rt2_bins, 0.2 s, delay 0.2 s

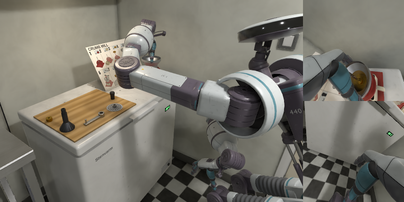R 250 131 521, 0 0 -100, 100 8 0, 119, tips 21 -14 152, 30 130 154, 6 130 155. L 914 17 1021, 0 -1 -100, -81 59 0, 119, tips 22 21 148, 30 -137 151, 6 -137 151. Base. Camera -237 824 1428, 72 -51 -47, -57 -82 1

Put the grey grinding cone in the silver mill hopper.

0 128 128 128 128 128 128 0 128 128 128 128 128 128 128 128 128 127 128 147 128 128 128 0 128 128 129 128 126 128 128 128 128 128 128 128
